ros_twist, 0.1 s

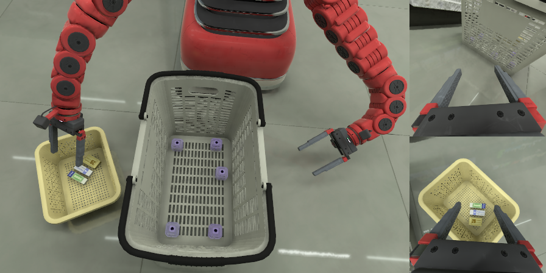R 673 -501 149, 47 -20 -86, -39 -92 0, 80. L 610 234 120, 44 -81 -37, -73 -57 37, 80. Camera 966 -121 844, -49 2 -87, -6 100 6

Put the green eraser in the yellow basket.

right_twist: {linear: {x: -0.010, y: 0.001, z: 0.010}, angular: {x: 0.03, y: 0.06, z: 0.02}}
right_gripper: {position: 0.080}
left_twist: {linear: {x: 0.005, y: -0.011, z: -0.002}, angular: {x: 0.00, y: 0.00, z: -0.01}}
left_gripper: {position: 0.080}
